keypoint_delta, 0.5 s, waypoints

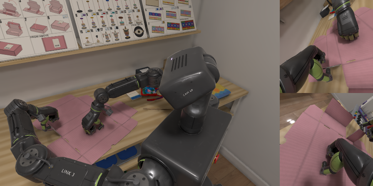R -225 721 654, 13 99 11, -78 17 -61, 9, tips 16 16 107, 20 37 69, 6 44 74, -10 41 66, -21 39 60. L -416 647 639, 3 100 7, -41 7 -91, 9, tips 16 -16 107, 20 -37 68, 6 -44 74, -10 -40 66, -22 -39 60. Base. Camera 1466, 1 57 82, 100 -2 0

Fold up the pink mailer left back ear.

R501508501496502496503500501t500500500i500500500m500500499r500500499l500500500 L535519541509499519506497510t500500499i500500500m500500500r500500500l500500499 B500500500
